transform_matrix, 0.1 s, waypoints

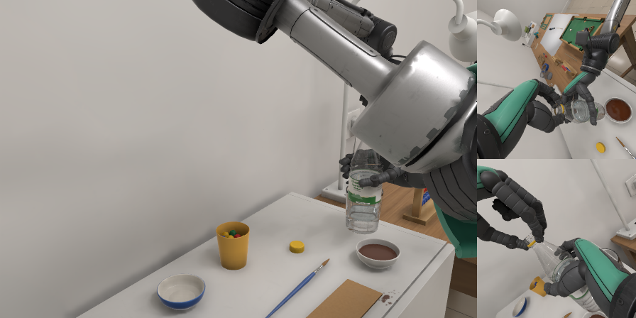R 512 190 171, -17 97 -18, 98 19 9, 63, tips 15 8 124, 21 87 126, 4 85 125, -12 85 122, -27 83 111. L 511 165 259, 21 20 -96, -63 78 2, 17, tips 15 -30 124, 24 -60 125, 5 -63 125, -10 -43 56, -22 -42 51. Camera -345 477 548, 93 -6 -36, -7 -100 -2
right matrix: -0.124 0.978 -0.168 0.512 0.156 0.186 0.970 0.190 0.980 0.095 -0.175 0.171; gripper: 0.063; thumb: 0.015 0.008 0.124; index: 0.021 0.087 0.126; middle: 0.004 0.085 0.125; ring: -0.012 0.085 0.122; little: -0.027 0.083 0.111
left matrix: -0.747 -0.630 0.212 0.511 -0.598 0.776 0.201 0.165 -0.291 0.023 -0.956 0.259; gripper: 0.017; thumb: 0.015 -0.030 0.124; index: 0.024 -0.060 0.125; middle: 0.005 -0.063 0.125; ring: -0.010 -0.043 0.056; little: -0.022 -0.042 0.051

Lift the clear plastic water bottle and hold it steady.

right matrix: -0.119 0.978 -0.169 0.511 0.149 0.186 0.971 0.191 0.982 0.091 -0.168 0.172; gripper: 0.056; thumb: 0.015 0.012 0.124; index: 0.021 0.083 0.126; middle: 0.004 0.080 0.125; ring: -0.012 0.080 0.122; little: -0.028 0.087 0.109
left matrix: -0.743 -0.635 0.212 0.511 -0.602 0.772 0.203 0.165 -0.292 0.023 -0.956 0.259; gripper: 0.003; thumb: 0.016 -0.055 0.114; index: 0.022 -0.049 0.120; middle: 0.006 -0.049 0.119; ring: -0.011 -0.043 0.056
